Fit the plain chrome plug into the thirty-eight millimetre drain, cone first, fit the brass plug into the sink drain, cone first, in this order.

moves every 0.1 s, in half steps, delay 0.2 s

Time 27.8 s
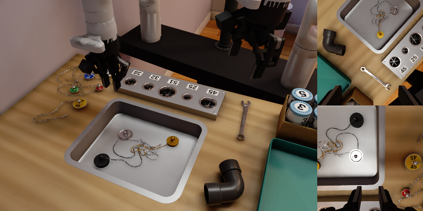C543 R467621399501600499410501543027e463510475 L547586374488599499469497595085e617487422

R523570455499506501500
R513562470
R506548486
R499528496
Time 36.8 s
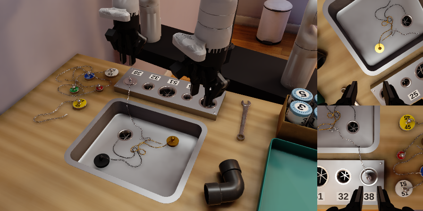C543 R475617431494599486408500540023e471491503 L525612377495600501444497583040e595497408

R500464517470500513500 L446584506499482496500
R501464516470500513500 L459582504497486497500
R501468516475500511500 L477564503499492499500
R501472513477500511500 L492544500
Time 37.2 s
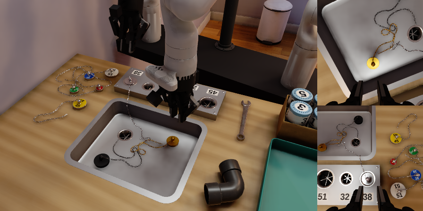C543 R475607434485592464408500540023e480485522 L511631378500600500431500573024e576509403

R503476511482500510500 L497524497
R501482507486500506500 L499510501
R499490504492500503500
hold
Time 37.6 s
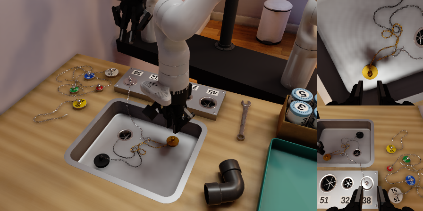C543 R475601437478584450408500540023e485483535 L509639378500600500430500571024e569514401

R500498500
hold
hold
R500500500 L500508500
L500522500
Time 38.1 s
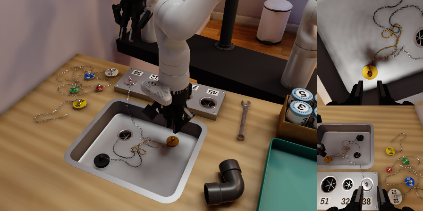C543 R475601437478582448408500540023e486483538 L509639379500600500430500571024e570514401

L501534499
L500538500
L500532500
L501528501
